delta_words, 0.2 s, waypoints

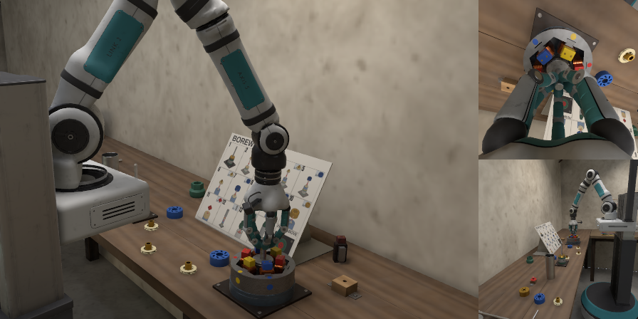R 69 507 1061, -1 100 1, -15 -1 99, 9, tips 0 -12 146, 13 -4 147, 8 11 147, -7 10 146, -11 -4 146. Base. Camera 638, 1 28 96, 100 -2 0

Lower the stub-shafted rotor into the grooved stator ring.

R down 11 tipright 1 close 9t501514491i479509485m487481485r513483486l518506487 B500500500
